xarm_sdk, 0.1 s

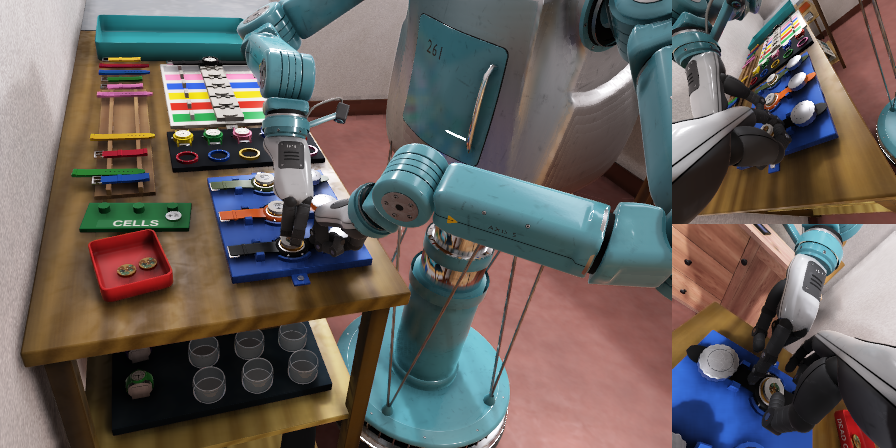R 435 58 844, 0 0 -100, 41 91 0, 21, tips 17 22 107, 17 72 108, 7 43 74. L 403 131 828, 0 -1 -100, -19 98 -1, 0, tips 33 -78 94, 29 -113 120, 5 -40 64. Base. Camera 735 593 1297, -47 -67 -57, -86 51 11
right.set_servo_cartesian([435.0, 58.2, 844.3, -179.9, 0.0, 156.0])
right.set_gripper_position(187)
right.move_thumb(16.7, 21.5, 106.6)
right.move_index(16.6, 72.0, 107.8)
right.move_middle(6.6, 43.4, 74.1)
left.set_servo_cartesian([403.3, 131.5, 827.7, -179.3, 0.0, -169.0])
left.set_gripper_position(0)
left.move_thumb(32.7, -78.5, 94.2)
left.move_index(29.1, -113.3, 119.9)
left.move_middle(5.4, -40.3, 64.0)
base.move(0.0, 0.0, 0.0)

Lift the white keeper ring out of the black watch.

right.set_servo_cartesian([435.2, 57.6, 844.1, -180.0, 0.0, 156.0])
right.set_gripper_position(186)
right.move_thumb(16.6, 21.5, 106.6)
right.move_index(16.3, 72.0, 107.7)
right.move_middle(6.6, 43.4, 74.2)
left.set_servo_cartesian([402.4, 132.4, 820.8, -181.1, -0.1, -169.1])
left.move_thumb(32.7, -78.4, 94.2)
left.move_index(28.2, -106.2, 122.0)
left.move_middle(5.4, -40.4, 64.2)
